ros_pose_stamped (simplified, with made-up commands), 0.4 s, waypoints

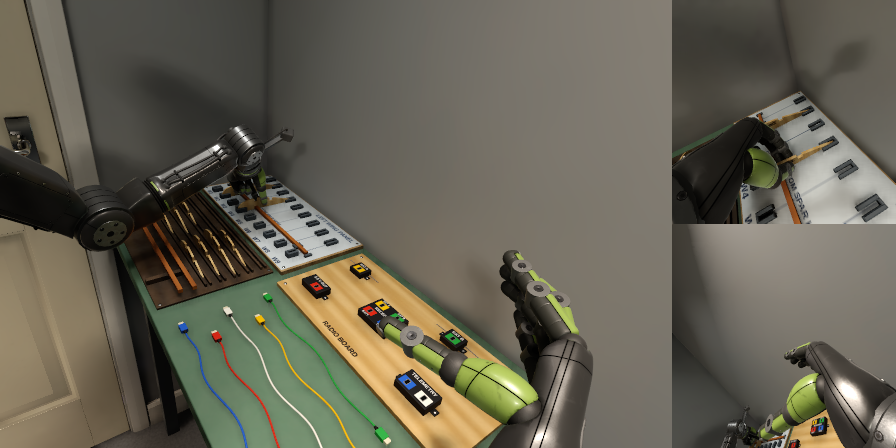R 416 -276 288, 19 98 7, 94 -20 26, 96, tips 15 -12 123, 21 106 124, 4 106 125, -13 107 122, -28 104 102. L 627 419 24, 34 -5 -94, -11 -99 1, 1, tips 15 -39 124, 21 -56 124, 5 -54 122, -10 -40 66, -21 -39 59. Base. Camera 174 -407 484, 57 67 -49, 79 -61 9
right_pose: {position: {x: 0.4164, y: -0.2761, z: 0.2876}, orientation: {x: -0.463, y: -0.500, z: -0.622, w: 0.387}}
right_gripper: {position: 0.0960}
right_thumb: {thumb_x: 0.0149, thumb_y: -0.0120, thumb_z: 0.1231}
right_index: {index_x: 0.0211, index_y: 0.1056, index_z: 0.1242}
right_middle: {middle_x: 0.0039, middle_y: 0.1063, middle_z: 0.1253}
right_ring: {ring_x: -0.0126, ring_y: 0.1067, ring_z: 0.1216}
right_little: {little_x: -0.0281, little_y: 0.1044, little_z: 0.1022}
left_pose: {position: {x: 0.6270, y: 0.4188, z: 0.0239}, orientation: {x: 0.983, y: -0.056, z: 0.172, w: 0.015}}
left_gripper: {position: 0.0010}
left_thumb: {thumb_x: 0.0153, thumb_y: -0.0390, thumb_z: 0.1238}
left_index: {index_x: 0.0211, index_y: -0.0557, index_z: 0.1236}
left_middle: {middle_x: 0.0053, middle_y: -0.0544, middle_z: 0.1221}
left_ring: {ring_x: -0.0095, ring_y: -0.0402, ring_z: 0.0655}
left_little: {little_x: -0.0213, little_y: -0.0390, little_z: 0.0593}
base: {forward: 0.0000, left: 0.0000, turn_left: 0.000}

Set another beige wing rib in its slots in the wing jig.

right_pose: {position: {x: 0.4165, y: -0.2760, z: 0.2876}, orientation: {x: -0.463, y: -0.500, z: -0.622, w: 0.387}}
left_pose: {position: {x: 0.6273, y: 0.4194, z: 0.0248}, orientation: {x: 0.983, y: -0.056, z: 0.172, w: 0.015}}
left_gripper: {position: 0.0052}
left_thumb: {thumb_x: 0.0152, thumb_y: -0.0367, thumb_z: 0.1240}
left_index: {index_x: 0.0211, index_y: -0.0577, index_z: 0.1236}
left_middle: {middle_x: 0.0053, middle_y: -0.0564, middle_z: 0.1221}
left_ring: {ring_x: -0.0096, ring_y: -0.0402, ring_z: 0.0650}
left_little: {little_x: -0.0210, little_y: -0.0390, little_z: 0.0589}
base: {forward: -0.0001, left: 0.0001, turn_left: 0.000}
